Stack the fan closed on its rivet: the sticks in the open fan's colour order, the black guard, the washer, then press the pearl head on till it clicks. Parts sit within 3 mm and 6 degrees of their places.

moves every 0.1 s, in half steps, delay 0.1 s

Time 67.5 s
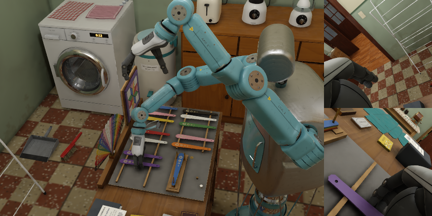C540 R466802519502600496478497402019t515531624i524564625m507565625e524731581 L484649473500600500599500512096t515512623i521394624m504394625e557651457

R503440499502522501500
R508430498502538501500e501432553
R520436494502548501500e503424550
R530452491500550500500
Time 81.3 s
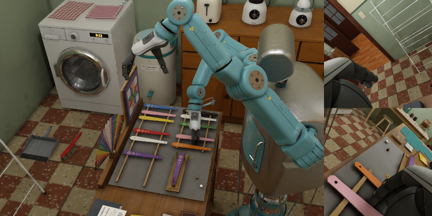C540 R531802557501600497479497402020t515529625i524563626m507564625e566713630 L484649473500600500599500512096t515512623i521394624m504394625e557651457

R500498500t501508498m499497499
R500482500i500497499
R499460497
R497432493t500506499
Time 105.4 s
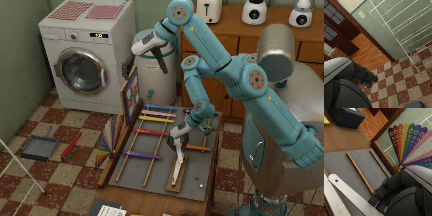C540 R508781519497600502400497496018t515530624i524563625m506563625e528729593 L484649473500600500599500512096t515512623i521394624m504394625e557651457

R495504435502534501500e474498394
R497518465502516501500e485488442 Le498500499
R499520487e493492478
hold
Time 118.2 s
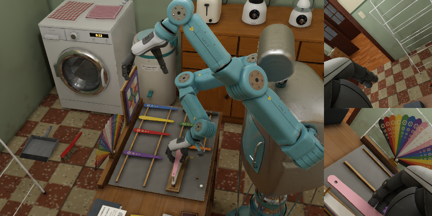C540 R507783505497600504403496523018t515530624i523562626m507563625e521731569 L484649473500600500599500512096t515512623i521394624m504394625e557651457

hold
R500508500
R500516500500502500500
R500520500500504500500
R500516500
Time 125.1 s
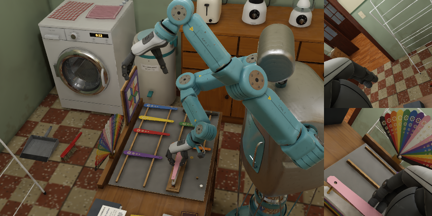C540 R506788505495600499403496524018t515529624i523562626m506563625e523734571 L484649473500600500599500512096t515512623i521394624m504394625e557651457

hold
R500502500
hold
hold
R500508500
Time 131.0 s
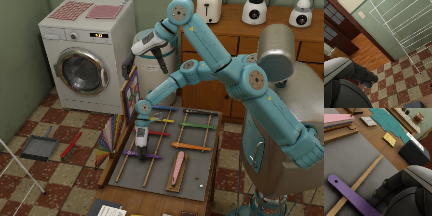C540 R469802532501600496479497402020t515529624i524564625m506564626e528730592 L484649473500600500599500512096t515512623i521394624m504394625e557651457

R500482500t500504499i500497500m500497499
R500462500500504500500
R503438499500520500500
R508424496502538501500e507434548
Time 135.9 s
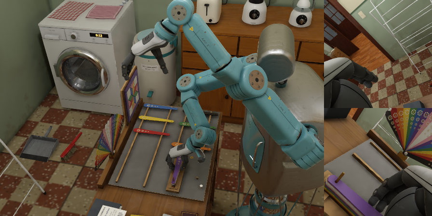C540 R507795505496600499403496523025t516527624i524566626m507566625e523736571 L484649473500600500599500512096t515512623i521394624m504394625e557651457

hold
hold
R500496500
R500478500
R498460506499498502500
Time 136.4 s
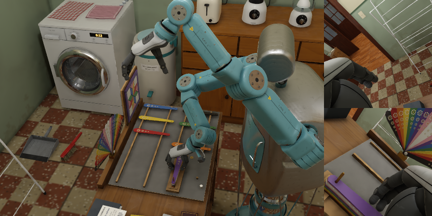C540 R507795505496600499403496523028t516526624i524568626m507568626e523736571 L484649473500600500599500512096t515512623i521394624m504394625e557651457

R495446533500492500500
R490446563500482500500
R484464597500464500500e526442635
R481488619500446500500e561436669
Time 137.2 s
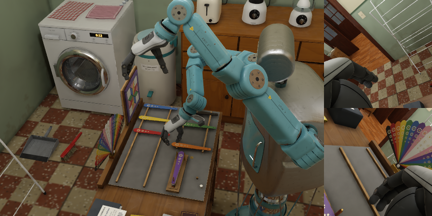C540 R502783536497600498404497473028t516526624i524568626m507568626e540717614 L484649473500600500599500512096t515512623i521394624m504394625e557651457

R486498587498442499500
R487498571497454501500
R489498560500458500500
R489500560502460501500
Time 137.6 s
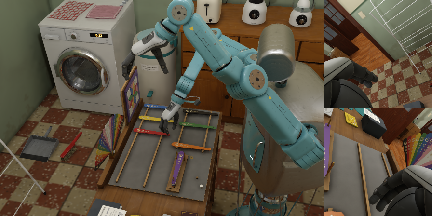C540 R500783555499600496424497436028t516526624i524568626m507568626e558709627 L484649473500600500599500512096t515512623i521394624m504394625e557651457

R489500560500462500500
R491500561500462500500
R491498561500462500500
R487500578500456500500
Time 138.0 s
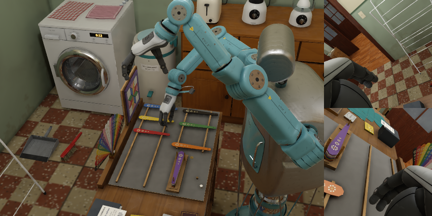C540 R497783568499600496444497417028t516526624i524568626m507568626e563708630 L484649473500600500599500512096t515512623i521394624m504394625e557651457

R484500604501448498500
R482500622500454500500
R481498627499470502500
R480504628500484500500
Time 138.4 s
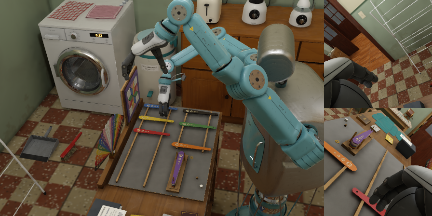C540 R494783589501600496473496404028t516526624i524568626m507568626e561709629 L484649473500600500599500512096t515512623i521394624m504394625e557651457

R480512628
R482534603
R488562569
R494570534
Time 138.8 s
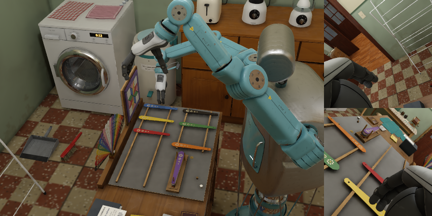C540 R491785614501600495480495402028t516526624i524568626m507568626e555713626 L484649473500600500599500512096t515512623i521394624m504394625e557651457

R498556513
R499534504
R499516502
R500506500
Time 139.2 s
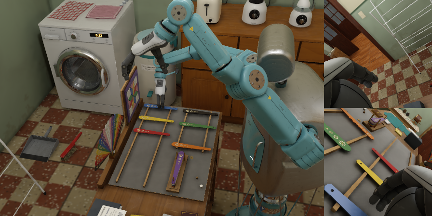C540 R490797619501600496480496402028t516526624i524568626m507568626e549720621 L484649473500600500599500512096t515512623i521394624m504394625e557651457

hold
hold
R499502502e504506501
R498506503e501512498
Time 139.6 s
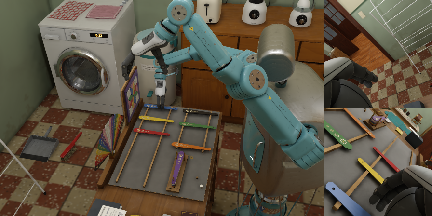C540 R490798619501600496480496402028t516526624i524568626m507568626e549720620 L484649473500600500599500512096t515512623i521394624m504394625e557651457

R497512505502502501500e496516492
R497516505e492516490 Le502498501
R498516503e490516489
R499514502e494514491 Le494504494
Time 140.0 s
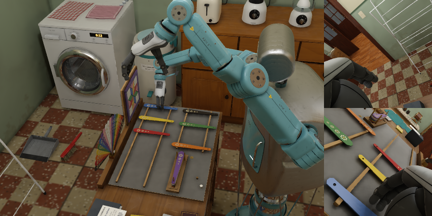C540 R490800620501600497479497402028t516526624i524568626m507568626e548723619 L484649473500600500599500512096t515512623i521394624m504394625e557650458

R498510499t500504500i500496500m500497500e496512495
R500506500500500500500t500506500i500494500m500494500
Ri500494500
Rt500501500i500499500m500499500
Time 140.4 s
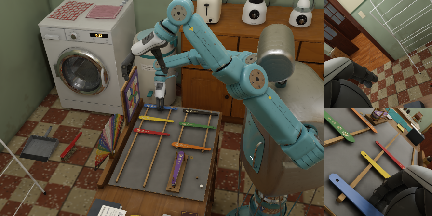C540 R489802620501600497479497402022t516528625i524565626m507565626e548726618 L484649473500600500599500512096t515512623i521394624m504394625e557651458

Rt500505499i499498499m500498499
hold
R500498500t500506498i500497499m500497499
R501482496
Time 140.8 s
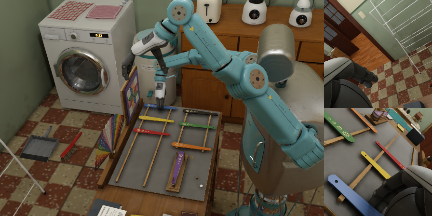C540 R490802620501600497479497402019t515529625i523563625m507563625e548726618 L484649473500600500599500512096t515512623i521394624m504394625e557651458

R502464489t500505499
R506450466
R511448436
R517460406
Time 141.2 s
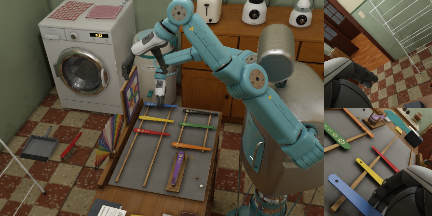C540 R490796616501600497479497402018t515530624i524562625m507563625e552721623 L484649473500600500599500512096t515512623i521394624m504394625e557651458

R518474385
R519482376498502499500
R519484376498506499500e510484507
R520486375500524500500 Le496502495
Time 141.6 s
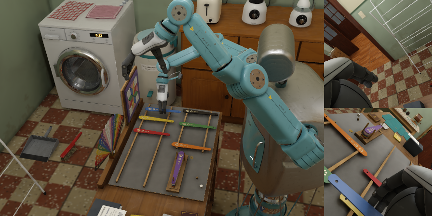C540 R493789594501600497478498402018t515530624i524562625m507563625e560715628 L484649473500600500599500512096t515512623i521394624m504394625e557651458

R520488379502542501500
R518488397499546502500
R514488416497544501500
R515492431499542502500
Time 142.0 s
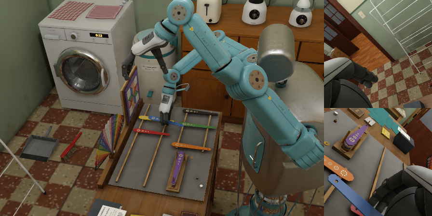C540 R497787570499600499456499410018t515530624i524562625m507563625e561713629 L484649473500600500599500512096t515512623i521394624m504394625e557651457

R513492432500542500500
R511492433500544500500
R510492434499544502500
R510492427501550503500
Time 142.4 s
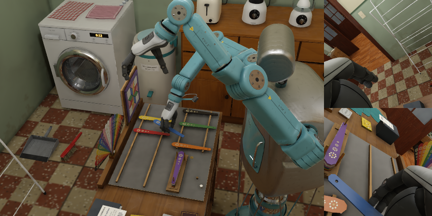C540 R500785555499600499431499428018t515530624i524562625m507563625e559714627 L484649473500600500599500512096t515512623i521394624m504394625e557651457

R512492417502560501500
R512488405501568503500e409550421
R511486400502570504500
R513486393502570504500t501505499
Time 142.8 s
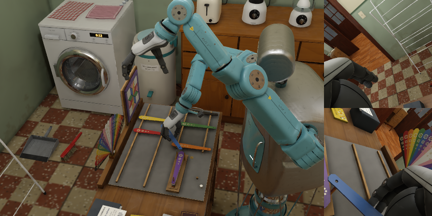C540 R502783538498600501408498461018t515530624i524562625m507563625e545722617 L484649473500600500599500512096t515512623i521394624m504394625e557651457

R516488388501570503500
R518488392502562501500e430550327
R518490399503548499500e452528339
R513500425502532501500e470504385
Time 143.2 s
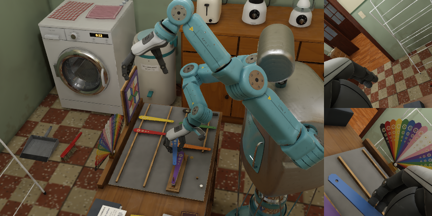C540 R505780516497600503400497508018t516530624i524562625m507563625e526734586 L484649473500600500599500512096t515512623i521394624m504394625e557651457

R508518459502516501500e484492437
R502524487502506501500e492492476
R501514496
hold
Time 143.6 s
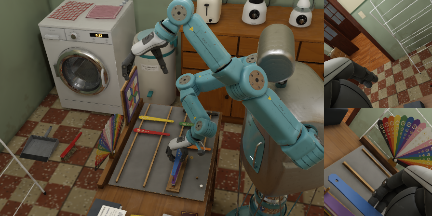C540 R507782505497600504403496524018t516530624i524562625m507563625e522734569 L484649473500600500599500512096t515512623i521394624m504394625e557651457

R500502500
hold
hold
hold
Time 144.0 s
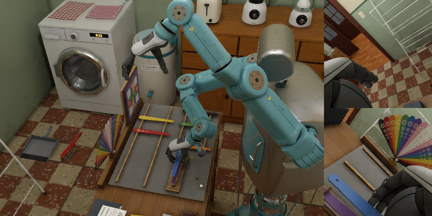C540 R507783505497600504403496524018t516530624i524562625m507563625e522734569 L484649473500600500599500512096t515512623i521394624m504394625e557651457

R500510500
R501520503
R501522503
R500516500
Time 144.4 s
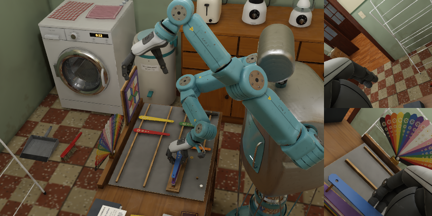C540 R507786505497600505403496524018t516530624i524562625m507563625e523735569 L484649473500600500599500512096t515512623i521394624m504394625e557651457

R498508499
R500504500
hold
hold
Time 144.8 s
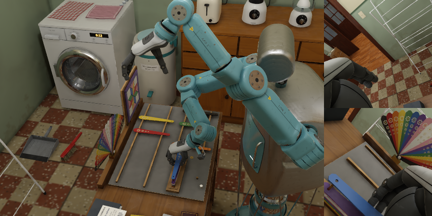C540 R507788505497600504403496524018t516530624i524562625m507563625e523736569 L484649473500600500599500512096t515512623i521394624m504394625e557651457

hold
hold
R499498497
hold
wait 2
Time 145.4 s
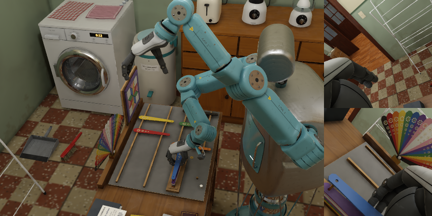C540 R507787505497600504403496524018t516530624i524562625m507563625e523736569 L484649473500600500599500512096t515512623i521394624m504394625e557651457

R500504500
R500506500
R500508500
R500506500
R502504501
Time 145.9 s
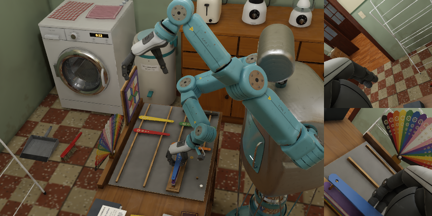C540 R507788505497600504403496524018t516530624i524562625m507563625e523737569 L484649473500600500599500512096t515512623i521394624m504394625e557651457

hold
hold
hold
R497508501
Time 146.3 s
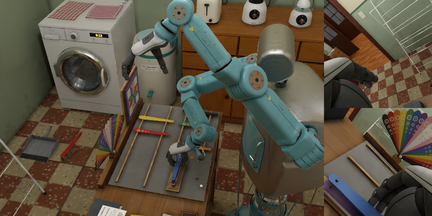C540 R507789505497600504403496524018t516530624i524562625m507563625e523737569 L484649473500600500599500512096t515512623i521394624m504394625e557651457

R497514501498498499500
R499518502497498501500
R499520502
R500518500
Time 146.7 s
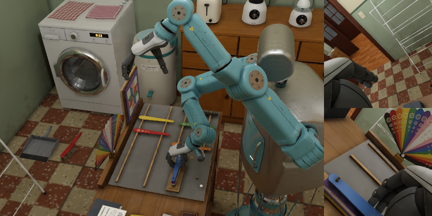C540 R507792505497600503403496523018t516530624i524562625m507563625e524738570 L484649473500600500599500512096t515512623i521394624m504394625e557651457

R500514500t501504499i499499500
Rt500501500i500499500m500499500
Rt500499500i500501500m500501500
Rt500499500i500501500m500502500
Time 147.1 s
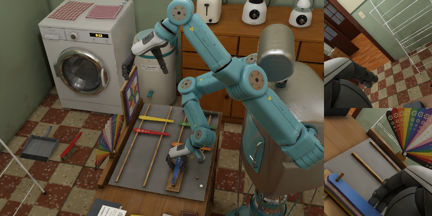C540 R506794505496600503403496523019t516529625i524563625m507563626e525739570 L484649473500600500599500512096t515512623i521394624m504394625e557651457

Rt500498500i500502500m500502500
Rt500497500i500503500m500503500
Rt500497500i500504500m500503500
Rm500503500
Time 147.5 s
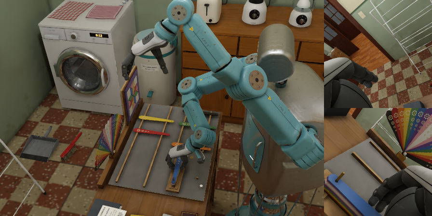C540 R506794505496600503403496523025t515526625i524566625m507566626e525739570 L484649473500600500599500512096t515512623i521394624m504394625e557651457

hold
hold
R500498500
R500480500e494486501
R501460506500498500500m499500500e490476508
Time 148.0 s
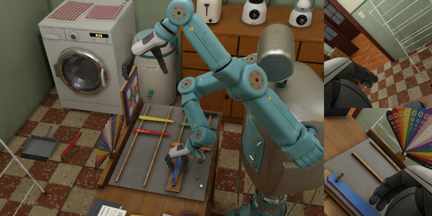C540 R507794505497600503403496523028t515525625i524568625m507569626e525739570 L484649473500600500599500512096t515512623i521394624m504394625e557651457

R504448531500490500500e493466543
R506448559498476499500e502458585
R509466585498456499500e521452629
R514488595499440497500e548448656
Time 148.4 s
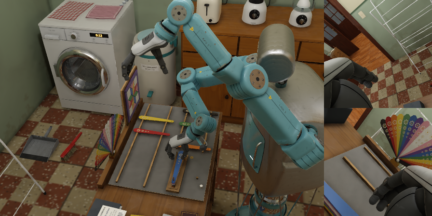C540 R507783513496600502401496510028t515525625i524568625m506569626e524733579 L484649473500600500599500512096t515512623i521394624m504394625e557651458

R516498592499432497500e573446658
R519500584498432499500e592444644
R519500580498430499500
R522500576499430497500
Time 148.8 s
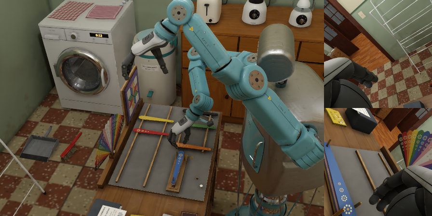C540 R511783532497600500407497463028t515525625i524568625m506569626e538722610 L484649473500600500599500512096t515512623i521394624m504394625e557651457

R522500572499432497500
R523500568498436499500
R521500562497442498500
R523498556498448499500
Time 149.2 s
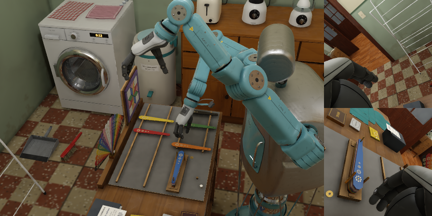C540 R516783547499600498435498424028t515525625i524568625m506569626e559712628 L484649473500600500599500512096t515512623i521394624m504394625e557651457

R523498553498452499500
R531500559498454499500
R539502569500452500500
R549502575500456500500
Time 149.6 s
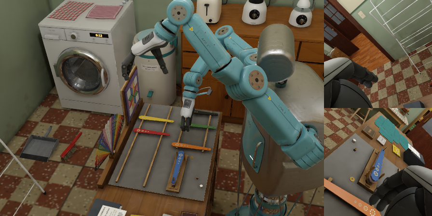C540 R522783559500600497464497407028t515525625i524568625m506569626e572709633 L484649473500600500599500512096t515512623i521394624m504394625e557651457

R558508586498472499500e585500513
R562522588e594502509
R547548567e555504503
R529568540501498498500e507504500
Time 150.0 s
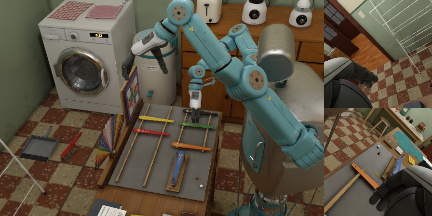C540 R534786577500600496479496402028t515525625i524568625m506569626e589709635 L484649473500600500599500512096t515512623i521394624m504394625e557651457

R510562518
R501544506
R502522501
R500510500
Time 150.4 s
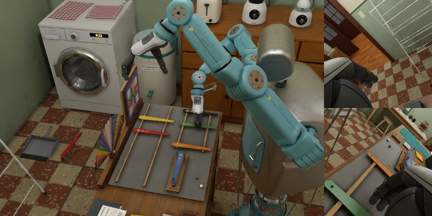C540 R536797580501600496480496402028t515525625i524568625m506569626e588709635 L484649473500600500599500512096t515512623i521394624m504394625e557651457

hold
hold
hold
hold
R500506500
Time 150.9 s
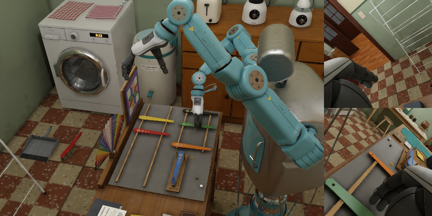C540 R536798580501600496480496402028t515525625i524568625m506569626e587709635 L484649473500600500599500512096t515512623i521394624m504394625e557651457

R500512500
R501514498
R501514498
R500512500
